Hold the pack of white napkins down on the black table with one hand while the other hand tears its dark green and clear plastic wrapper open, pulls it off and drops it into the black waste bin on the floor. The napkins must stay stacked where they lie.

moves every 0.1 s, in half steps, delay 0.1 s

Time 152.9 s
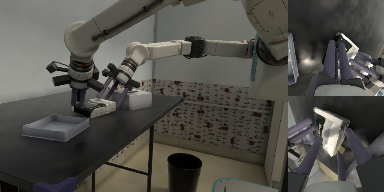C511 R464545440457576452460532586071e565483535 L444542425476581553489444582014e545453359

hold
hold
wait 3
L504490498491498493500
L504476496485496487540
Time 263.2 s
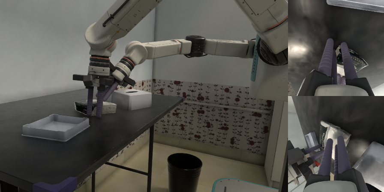C511 R457542446449573455469533589017e565482536 L460551418493600497401493489026e539431388

L497498514502500502495
hold
hold
L497500512488494497500
L499504512477490492500
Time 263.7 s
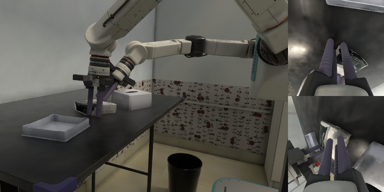C511 R457542446449573455469533589017e565482536 L460551417493600496401493489025e538431391

L497510514483492494510
L497514512496496498508
L498516504502496502500
L502518498506496501512
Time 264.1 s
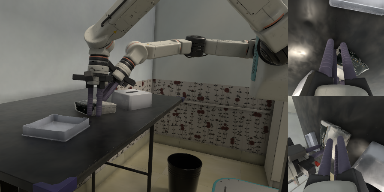C511 R457542446449573455469533589017e565482536 L460550417498599485401495485029e536431397

R510528483 L505518493
L507516487502496500509e499504494
R509526487 L510516481502494498500e500504496
R507524487 L511516473500494498500
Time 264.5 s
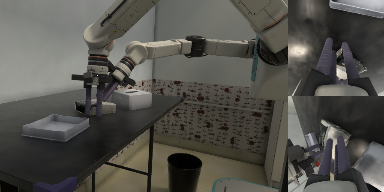C511 R457542446449573455469533589017e566482536 L460550416497599490402495483032e537431393

R505520487 L509516469496494498500
R505518491 L507516471496496496500
L503516474
hold
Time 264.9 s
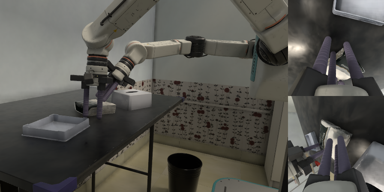C511 R457542446450573454469534589018e565482535 L460550413498600492402496479042e538431391

hold
hold
L503516490
hold
